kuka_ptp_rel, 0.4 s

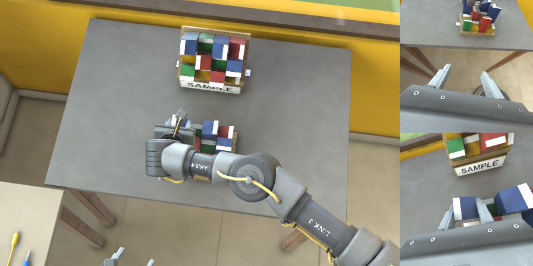R joints 89 -9 -123 40 -73 -21 7, 744 -172 99, 51 -50 -70, -70 -72 1, 43. L joints 95 51 -109 130 -31 -20 -80, 487 140 165, 39 -60 -70, -84 -54 0, 70. Torso joints 705. Base. Camera 279 87 1366, 30 -21 -93, -59 -81 0

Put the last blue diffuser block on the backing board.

R: PTP_REL {A1 -0.03, A2 -0.12, A3 -0.04, A4 -0.18, A5 -0.10, A6 0.06, A7 -0.08}
R: GRIP(56.3)
